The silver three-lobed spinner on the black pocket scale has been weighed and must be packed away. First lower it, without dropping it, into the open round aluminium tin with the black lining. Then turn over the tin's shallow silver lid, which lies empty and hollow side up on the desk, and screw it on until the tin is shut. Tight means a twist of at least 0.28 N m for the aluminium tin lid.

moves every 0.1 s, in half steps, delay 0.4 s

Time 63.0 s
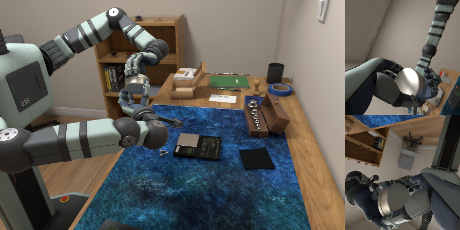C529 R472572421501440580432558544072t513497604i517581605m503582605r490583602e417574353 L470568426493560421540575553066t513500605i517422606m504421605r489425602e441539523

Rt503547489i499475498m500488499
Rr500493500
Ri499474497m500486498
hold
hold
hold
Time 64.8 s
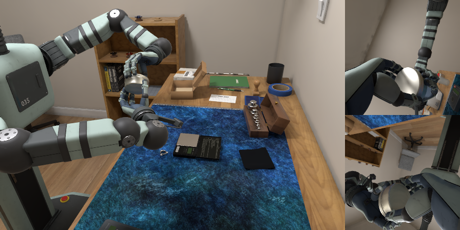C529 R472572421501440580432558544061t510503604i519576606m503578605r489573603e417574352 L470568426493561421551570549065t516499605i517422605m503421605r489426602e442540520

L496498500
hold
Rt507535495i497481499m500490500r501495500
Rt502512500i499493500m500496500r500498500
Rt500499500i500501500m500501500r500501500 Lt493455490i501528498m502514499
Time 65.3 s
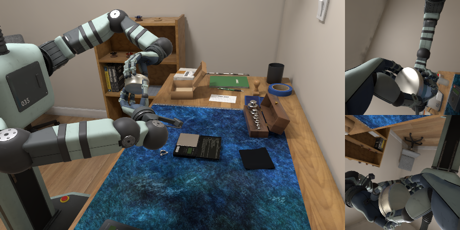C529 R472572421501440580432559545061t510503604i520575606m503578605r489572602e416574352 L470568426493561421555569548065t516499605i517422605m503421605r489426602e443541519

hold
Rt501500500i500501500m500501500r500501500
Ri500501500m500502500r500502500
Rt502499500i500503500m500504500r500504500 Lt503454491i498525498r500507500
Rt503495500i499507500m500507500r500509500
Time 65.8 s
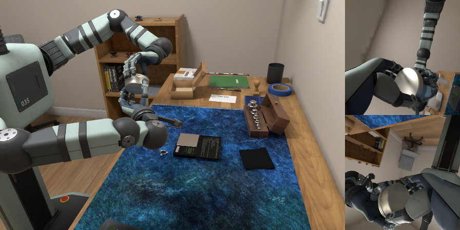C529 R472572421501440580432559544064t509500604i520577605m503578605r489573602e416574352 L470569426493561421555569548066t511500604i518422606m504421605r490425602e443540520

Rt504492500i498507500m500509500r500510500 Lt506455491m499514498
Rt504489498i498507499m500508500r500512500 Lt507455491r500507500
Rt502494499i499506499r501507500 Lt508455491
Rt501498500i499504499m500502500r500506500
Lt507454491i498526498
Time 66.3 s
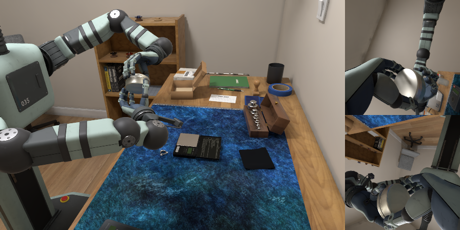C529 R472572421501440580432558544074t510496604i520582606m503583605r489579602e417574353 L470568426493561421555569547065t506499604i519423606m505420605r490423602e443541519

hold
Rt500501500
hold
hold
Lt505454491m499513499r500506500
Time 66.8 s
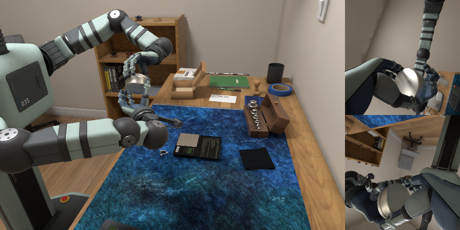C529 R472572421501440580431558544080t513489603i518589604m503590605r489590602e417574353 L470568426493561421555569547066t511500604i518423606m505421605r490425602e443541519

hold
hold
R496500498
R496506490 L498494504
R495516477 L498492508
R495526461498502497500 L499494510503498501500t501454490r500506499
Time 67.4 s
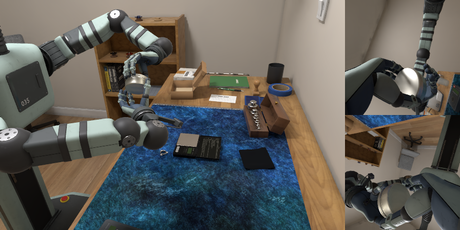C529 R472572421501440580431558544080t513490603i518589604m503590605r489591602e417574353 L470569426493561421555569547066t514500604i517423606m503421605r489426602e443541519

R494530448493502493500 L501500506507496503500
R490524441488502484500 L508518490514490503500
R486514443483504475500 L515540474522486505500t500454491m501513499r501504500
R484508444479506473500 L519554462526482508500
R484504444478506471500 L523562458529480508500
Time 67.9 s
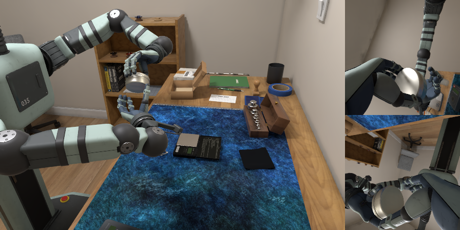C529 R472576416501441580432559544080t513490603i518589604m503590605r489591602e415575351 L471568427493561421555568548066t515500605i517423606m503422605r489426602e442540520

R484502447477504470500 L524566455531478509500t499454490r501506500e514498449
R484502447477504470500 L526566454531478509500
R484502447477506470500 L527566456530478507500
R484502447475506471500 L526568454530478507500
R483502449475504471500 L524566455530478507500
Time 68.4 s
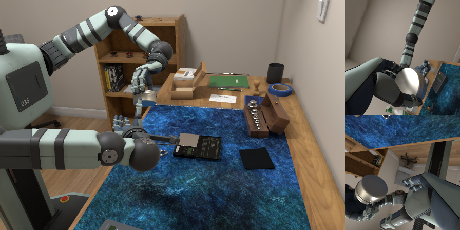C529 R469581400493455589448578535080t513490603i518589604m503590605r489591602e410564343 L476580420498576435543559568065t514500604i517422606m503421605r489426602e443536512

R483502449477504470500 L526566454530478507500
R483500449477506470500 L526566454531478509500
R482500448475506471500 L524566455529480508500
R482502448474506469500 L521568461527480507500
R483502449477504470500 L517570471527480507500
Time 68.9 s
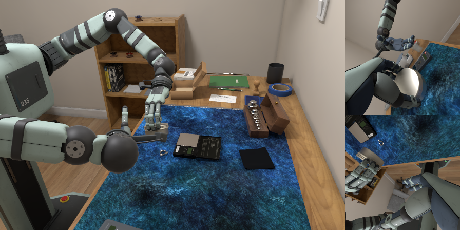C529 R464582386489479597474595517080t513490603i518589604m503590605r489591602e401548337 L483600408502592460523539589065t512500604i517422606m503421605r489425602e446537495

R483500454478504471500 L508564483522484505500
R484500458477504474500 L503558493516490504500
R486500469483504480500 L500544500508494502500
R490500480490502487500 L499530503503496501500t503454490
R496500490494502494500 L499518503502498499500
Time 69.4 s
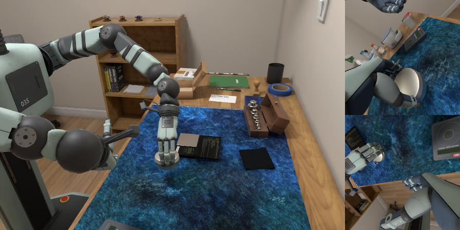C529 R460584372492504600503600496080t513490603i518589604m503590605r489591602e390534336 L489620397499599487502513599065t512500604i517422606m503421605r489425602e446548475

L498508504
L498500504
hold
hold
hold
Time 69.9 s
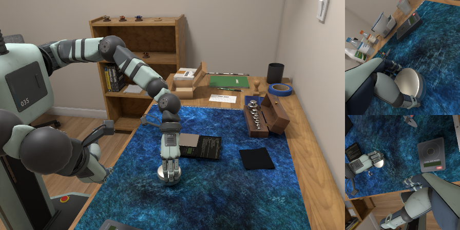C529 R458585363497518598519597483080t513490603i518589604m503590605r489591602e384527337 L490632396496600496496504600065t512500604i517422606m503421605r489425602e446556469

hold
R499496505
hold
R499498505
hold
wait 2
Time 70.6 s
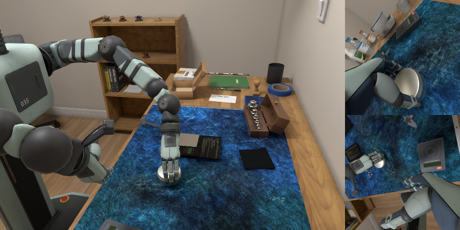C529 R458585364497518598518597483080t513490603i518589604m503590605r489591602e384527337 L490633396497600496496504600065t512500604i517422606m503421605r489425602e446555469

Lt504454490r500507500
hold
hold
hold
hold
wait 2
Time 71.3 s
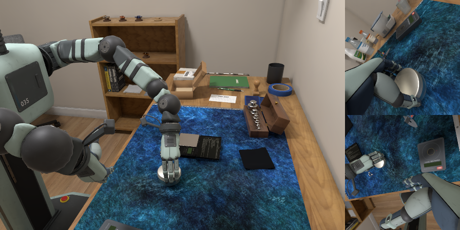C529 R458585364497518598518597483080t513490603i518589604m503590605r489591602e384527337 L490633396497600496496504600065t512500604i517422606m503421605r489425602e446555469

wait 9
L498500501t502462495i500522499m500511499r501505500
Lt500485501i500508501m500504500r500502500
Lt500501500i500499500m500499500r500499500
hold
Li500499500m500499500r500499500
Lt500499500i500499500m500499500r500499500
Lt500501500i500498500m500497500r500497500
Lt500505500i500494500m500494500r500492500
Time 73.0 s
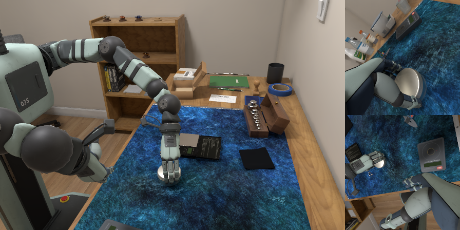C529 R458585364497518598518597483080t513490603i518589604m503590605r489591602e384527337 L490633396497600496497504600069t512502604i517421606m503420605r489425602e446556469

Lt500510498i500493499m500492500r500487500
Lt500508499i500494499r501489500
Lt500504499
hold
Li500499500
Lt500499500
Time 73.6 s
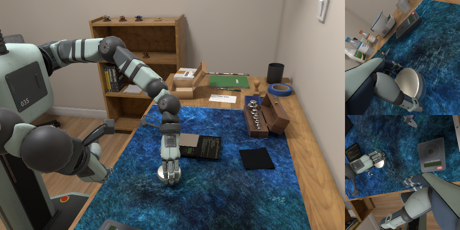C529 R458585364497518598518597483080t513490603i518589604m503590605r489591602e384527337 L490633396497600496496504600081t512509603i517413605m503413605r489414602e446556469

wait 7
L497490502
L497480502
L494466506498496501500
L490456511497492502500
L486448516493486504500
L480450521489480509500
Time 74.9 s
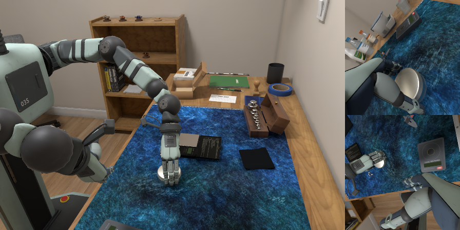C529 R458585364497518598518597483080t513490603i518589604m503590605r489591602e384527337 L490632396497600496497504600081t512510603i517412605m503411605r490410602e446555469

L473452526488474512500
L473452528487472513500
L471452529486472511500
L470454528486472511500e491462557
L472456527488472512500
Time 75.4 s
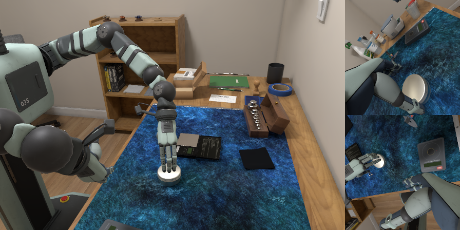C529 R458585364497518598518597483080t513490603i518589604m503590605r489591602e384527337 L487621398494599491486509599081t512510603i517412605m503411605r490410602e445543476

L473458526488474512500
L479466520491482508500
L487478513493488504500
L493488507497494502500
hold
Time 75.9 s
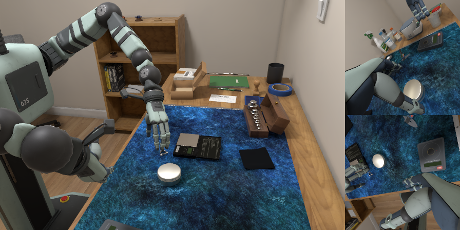C529 R458585364497518598518597483080t513490603i518589604m503590605r489591602e384527337 L480608405487596476459517590081t512510603i517412605m503411605r490410602e442530491

hold
hold
hold
hold
L499500503
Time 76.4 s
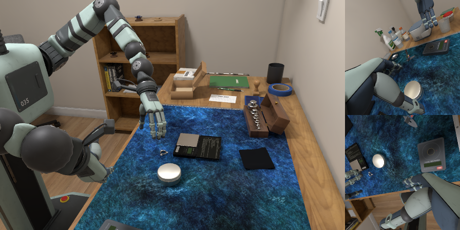C529 R458585364497518598518597483080t513490603i518589604m503590605r489591602e384527337 L477603408486594470449519584081t512510603i517412605m503411605r490410602e440526497

hold
hold
hold
hold
hold
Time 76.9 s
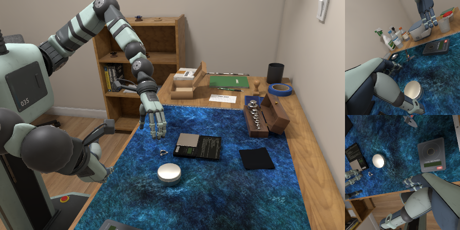C529 R458585364497518598518597483080t513490603i518589604m503590605r489591602e384527337 L477603408486594470449519584081t512510603i517412605m503411605r490410602e440526496

hold
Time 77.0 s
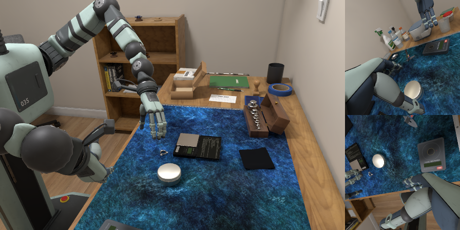C529 R458585364497518598518597483080t513490603i518589604m503590605r489591602e384527337 L477603408486594470449519584081t512510603i517412605m503411605r490410602e440526496

hold
hold
hold
hold
hold
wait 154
done
